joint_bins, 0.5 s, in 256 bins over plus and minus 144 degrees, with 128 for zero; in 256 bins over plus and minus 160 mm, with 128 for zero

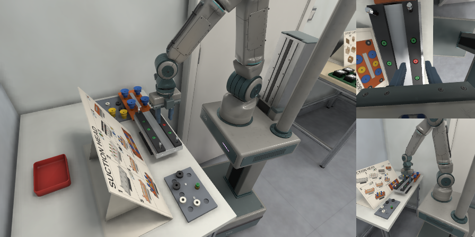R joints -18 10 -21 135 6 36 73, 396 -9 109, 0 0 -100, -99 -15 0, 42. Torso joints 526. Base. Camera 586 590 621, -30 -72 -63, -94 33 7

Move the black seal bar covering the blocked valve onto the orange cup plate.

129 131 129 129 131 124 126 97 128 128 128 128
